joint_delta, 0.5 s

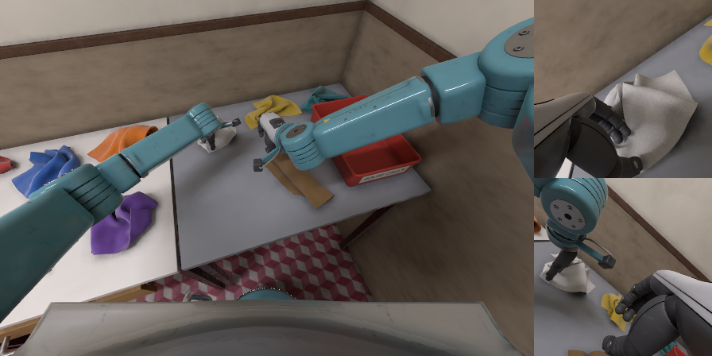R joints 103 16 -125 106 16 -57 114, 546 3 122, 31 15 -94, 90 27 34, 33, tips 15 23 124, 21 71 125, 4 71 125. L joints 59 20 -63 68 14 -77 82, 635 201 16, 5 -1 -100, -82 -57 -4, 31, tips 15 -24 124, 21 -70 125, 4 -71 125. Torso joints 293. Base. Head 0 57. Camera 143 0 555, 54 0 -84, 0 -100 0

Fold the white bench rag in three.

R500500500500500500500499t500500500i500500500m500501500 L499501499499499502501484t501490498i500508499m500505499 B500500500
